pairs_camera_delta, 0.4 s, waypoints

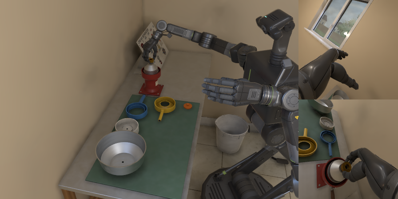R 10 -262 1773, 3 81 59, -81 37 -46, 29, tips 15 24 124, 24 68 125, 6 68 125, -10 43 56, -22 41 51. L 211 -59 858, -76 -27 59, 64 -13 76, 96, tips 15 12 123, 21 -106 124, 4 -106 125, -13 -107 122, -28 -104 102. Base. Camera 1064, -3 -81 -59

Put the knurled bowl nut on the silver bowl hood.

R: position x=+0 y=+4 z=+3 grip=-15 thumb thumb_x=+2 thumb_y=+17 thumb_z=-4 index index_x=-1 index_y=-9 index_z=-2 middle middle_x=+0 middle_y=-8 middle_z=-3 ring ring_x=+0 ring_y=+0 ring_z=+0 little little_x=+0 little_y=+0 little_z=+0 | L: position x=+0 y=+0 z=+0 rotation rx=+0.0 ry=-0.1 rz=+0.1 | base forward=+0 left=+0 turn_left=+0.0
